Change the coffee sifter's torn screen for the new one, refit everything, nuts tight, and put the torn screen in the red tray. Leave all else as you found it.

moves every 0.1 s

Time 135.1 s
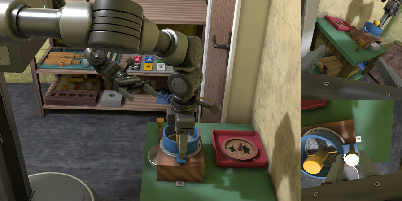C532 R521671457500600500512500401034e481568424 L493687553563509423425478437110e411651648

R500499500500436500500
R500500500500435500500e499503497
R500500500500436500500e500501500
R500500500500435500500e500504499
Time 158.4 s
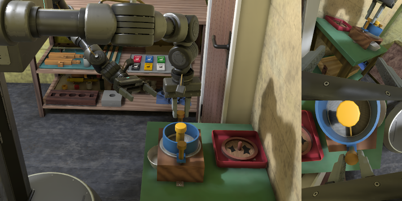C532 R523671497500600500400500501026e488578453 L493687553563509423425478437110e411651648

R500501499500563500500e501499501
R500501499500563500500e501500501
R500501499500562500500e501499501
R500501499500563500500e499502499
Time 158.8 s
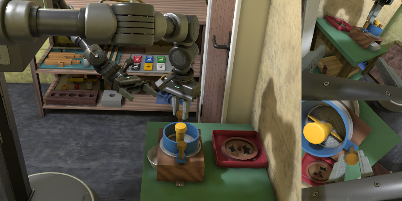C532 R523671497500600500432500573026e488578453 L493687553563509423425478437110e411651648

R500501499500563500500e500503499
R500501499500561500500
R500501499500553500500
R500501499500543500510
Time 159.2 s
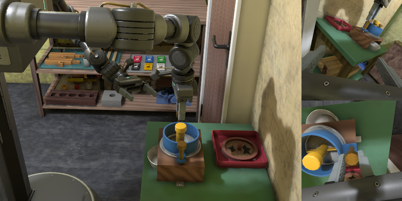C532 R523671496500600500499500600026e488581452 L493687553563509423425478437110e411651648

R500501499500526500508
hold
hold
R500500500500497500500
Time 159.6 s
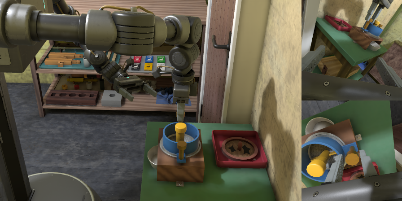C532 R523671496500600500515500599034e488583452 L493687553563509423425478437110e411651648

R500500501500482500500e500494502
R500500500500464500500
R500499500500449500500
R500499500500442500500e500485504
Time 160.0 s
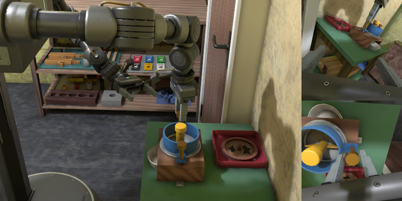C532 R523671496500600500469500595034e488580453 L493687553563509423425478437110e411651648

R500499501501439500500
R500500500500437500500
R499500500500438500500e500485505
R500500500500437500500
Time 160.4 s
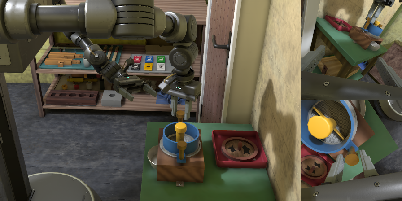C532 R523671496500600500410500543034e488574454 L493687553563509423425478437110e411651648

R500500500500438500500e499481508
R500500500500437500500
R499500500500438500500e499490505
R500499500500438500500e500499500 Le500497499
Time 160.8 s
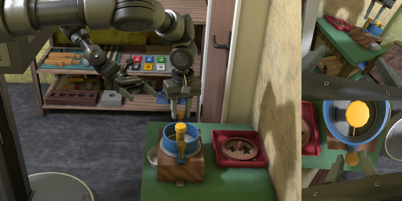C532 R523671497500600500406500465034e488569457 L493687553563509423425478437110e411651649

R500500500500437500500e501504497
R500500499500437500500
R500500499500437500500e500500500
R500500500500437500500e500500500
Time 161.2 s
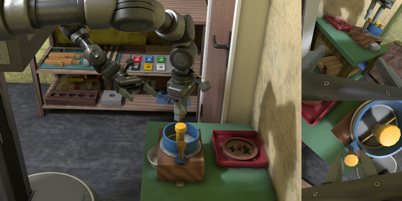C532 R523671496500600500461500408034e488569457 L493687553563509423425478437110e411650648

R500500501500438500500e500502499
R500500500500438500500e500500500
R500500499500437500500e500501499
R500499500500437500500
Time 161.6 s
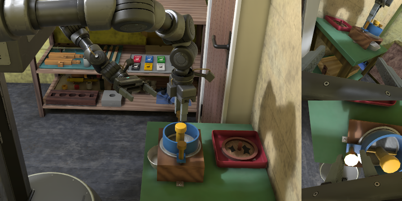C532 R523671496500600500539500408034e488569457 L493687553563509423425478437110e411651648

R500500500500438500500e500499500
R500500500500438500500e500500499
R500500500500438500500e500501499
R500500500500437500500e500500500
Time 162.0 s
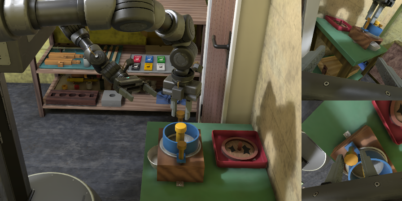C532 R523672496500600500594500465034e488569457 L493687553563509423425478437110e411651648

R500499500500438500500e500500500
R499499500500438500500e500501499
R500500500500438500500e500499500
R500500500500439500500
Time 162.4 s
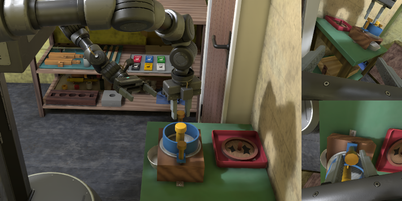C532 R523671496500600500590500543034e488569457 L493687553563509423425478437110e411651648

R500500500500446500500
R500500500500457501500
R499500500500474501500
hold
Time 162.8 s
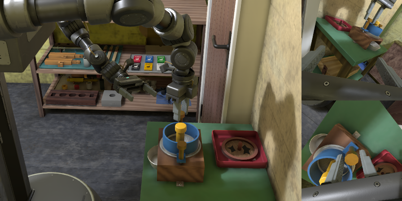C532 R523671496500600500559500581034e487566459 L493687553563509423425478437110e411651648

hold
R500500499500500500465
hold
hold
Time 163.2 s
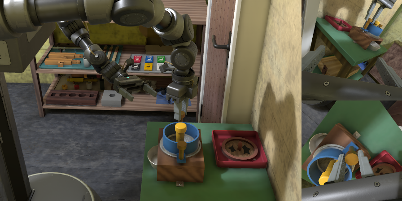C532 R523671496500600500559500581027e487565459 L493687553563509423425478437110e411651648

hold
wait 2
R500500500500518500500
R500500500500537500500
R500500500500553500500
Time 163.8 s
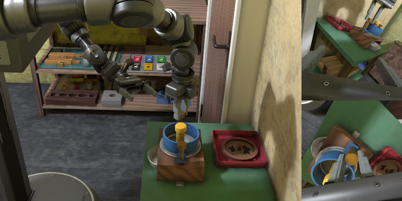C532 R523671496500600500574500567026e487567458 L493687553563509423425478437110e411651648

R500500500500558500500
R500500500500561500500
R500500500500562500500
R500500500500562500500
